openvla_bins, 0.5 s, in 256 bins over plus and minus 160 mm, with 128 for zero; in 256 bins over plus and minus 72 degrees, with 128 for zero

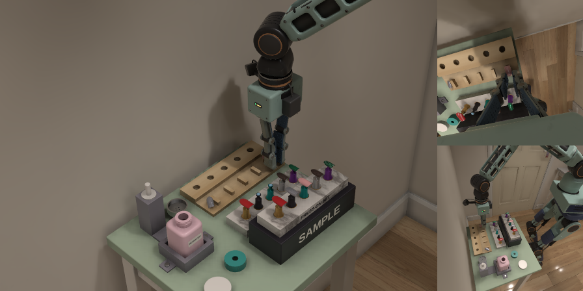R 114 21 1479, 4 78 62, 70 -47 54, 14. Base. Camera 990, -4 -78 -63

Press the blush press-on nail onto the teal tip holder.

128 130 130 128 128 128 40 128 128 128
